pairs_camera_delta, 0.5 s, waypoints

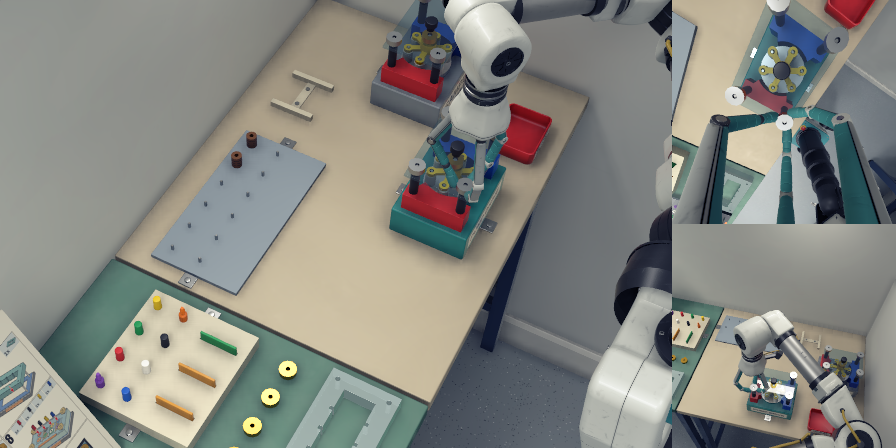R 194 -57 1682, -4 61 79, 89 38 -25, 19, tips 0 -15 198, 17 3 199, -10 12 198. Base. Camera 1439, 4 -60 -80

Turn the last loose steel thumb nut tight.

position x=+1 y=-1 z=-1 rotation rx=-0.3 ry=+3.3 rz=+4.3 grip=+33 thumb thumb_x=+0 thumb_y=+36 thumb_z=-17 index index_x=-54 index_y=-13 index_z=-29 middle middle_x=+38 middle_y=-36 middle_z=-28 | base forward=+0 left=+0 turn_left=+0.0
